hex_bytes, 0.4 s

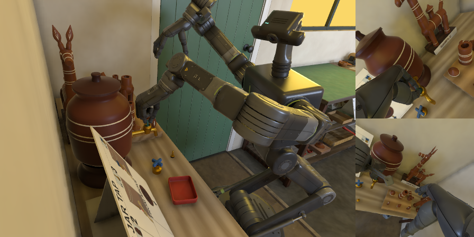R 0 255 884, 0 100 0, -98 0 -20, 96, tips 15 -12 123, 21 106 124, 4 106 125, -13 107 122, -28 104 102. L -69 426 675, 0 100 0, 97 0 23, 0, tips 15 -36 124, 16 -53 126, 7 -43 71, -10 -40 63, -21 -39 58. Camera 596, 5 52 85, 100 -9 0

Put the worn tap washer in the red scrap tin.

8008008008008008000008008008008008008008008008008008008008008008007A482F6DD800800800FFF8008008008008008008007FF7DF7F57F47DA7FD7F27E6
